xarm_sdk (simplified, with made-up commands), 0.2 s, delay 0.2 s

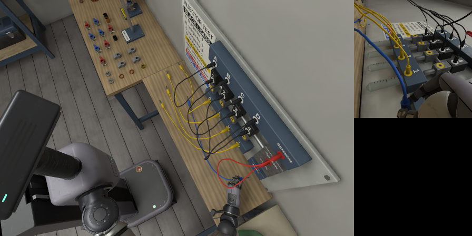R 543 -257 905, 75 32 -58, 20 72 67, 3, tips 14 29 104, 13 51 106, 6 37 54, -8 36 48. Base. Camera 342 -254 1819, 10 38 -92, 89 -44 -8
arm.set_servo_cartesian([543.3, -256.7, 905.0, 131.0, 28.3, 135.6])
arm.set_gripper_position(27)
arm.move_thumb(13.7, 28.9, 104.4)
arm.move_index(13.0, 50.7, 105.6)
arm.move_middle(5.7, 37.5, 53.9)
arm.move_ring(-8.3, 36.2, 47.9)
base.move(0.0, 0.0, 0.0)

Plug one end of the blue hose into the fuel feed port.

arm.set_servo_cartesian([533.1, -255.7, 944.0, 124.3, 23.8, 147.8])
arm.set_gripper_position(0)
arm.move_thumb(13.8, 37.1, 101.8)
arm.move_index(14.0, 42.3, 102.9)
arm.move_middle(5.6, 37.0, 53.2)
arm.move_ring(-8.3, 36.5, 47.4)
base.move(0.2, 0.0, 0.0)
